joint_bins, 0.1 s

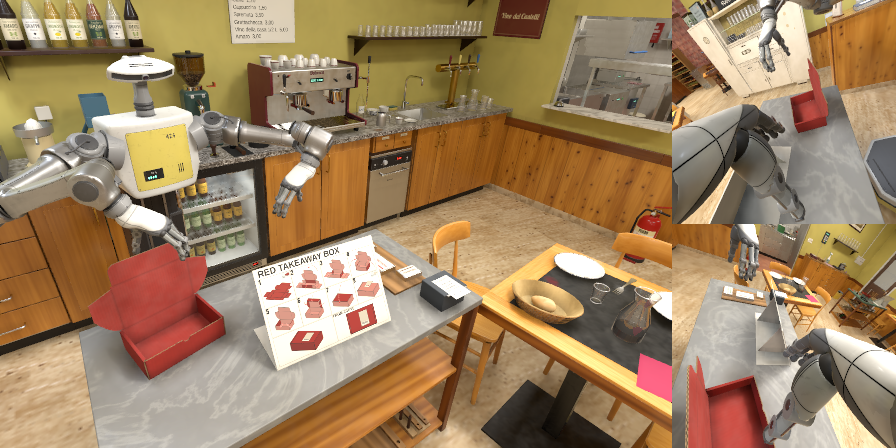R joints 56 70 -35 116 95 -73 14, 601 -241 1163, -16 9 -98, 70 71 -5, 104, tips 9 -10 133, 25 112 135, 7 113 135, -11 113 131. L joints 62 58 -37 103 109 -81 -16, 609 187 1153, -20 -5 -98, -26 97 0, 104, tips 9 10 133, 25 -112 135, 7 -112 135, -11 -113 132. Torso joints 796. Base. Camera 1505 -554 1723, -59 65 -49, 73 69 3

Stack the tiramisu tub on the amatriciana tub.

128 129 128 128 128 128 128 255 128 128 128 128 128 128 128 128 128 128 128 128 128 128 128 129 128 128 129 255 128 128 128 128 128 128 128 128 128 128 128 128 128 133 152 128
